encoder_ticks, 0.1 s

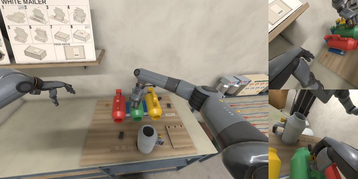R joints 70 36 -66 70 115 -90 -96, 557 -64 195, 0 1 -100, -78 63 1, 21, tips 17 28 124, 25 66 125, 6 66 125, -13 40 66. L joints 5 86 0 118 86 -60 5, 539 364 337, 0 1 -100, -91 42 0, 87, tips 17 5 123, 28 -98 125, 6 -99 125, -17 -99 121. Torso joints 781. Base. Head -5 41. Camera 135 -7 723, 75 -6 -66, -9 -100 0
2844,2454,1295,2844,3358,1024,951,21,17,28,124,25,66,125,6,66,125,-13,40,66,2109,3030,2054,3391,3024,1368,2107,87,17,5,123,28,-98,125,6,-99,125,-17,-99,121,781,0,0,2048,1992,2518

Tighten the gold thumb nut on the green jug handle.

2826,2485,1305,2885,3355,1071,1029,15,18,39,120,25,62,123,6,60,123,-13,40,67,2109,3031,2054,3395,3023,1368,2112,87,17,6,124,28,-99,125,6,-98,125,-17,-99,121,781,0,0,2048,1993,2518
